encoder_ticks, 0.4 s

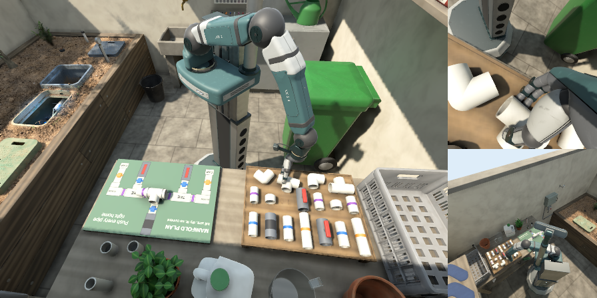R joints -93 62 86 32 -115, 73 535 968, 54 27 -80, -71 -37 -60, 46, tips 15 16 124, 24 77 125, 6 78 126. Torso joints 877. Base. Camera 537 697 1732, -39 -47 -79, -75 67 -2
994,2755,3031,2409,744,46,15,16,124,24,77,125,6,78,126,877,0,0,2048

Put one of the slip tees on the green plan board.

995,2758,3030,2407,743,37,15,21,124,24,72,125,6,72,125,877,0,0,2048
